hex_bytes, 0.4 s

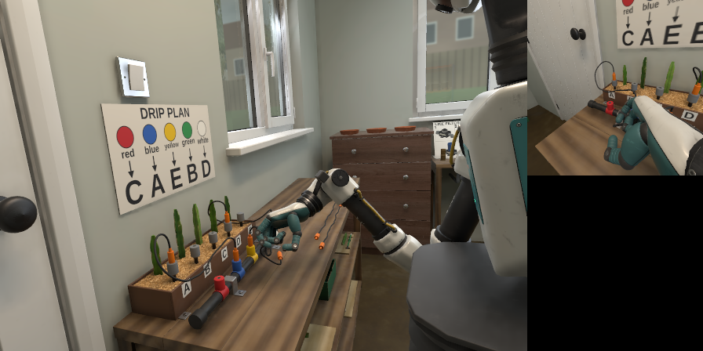R 4 311 693, -23 73 -64, -97 -17 16, 13, tips 17 27 106, 17 67 108, 6 43 75, -10 40 66, -21 39 59. Base. Camera 409, -1 18 98, 100 8 0

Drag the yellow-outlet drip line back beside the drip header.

8307F677A8177917C1DCF800800800800800800800800800800800800800800800800800800
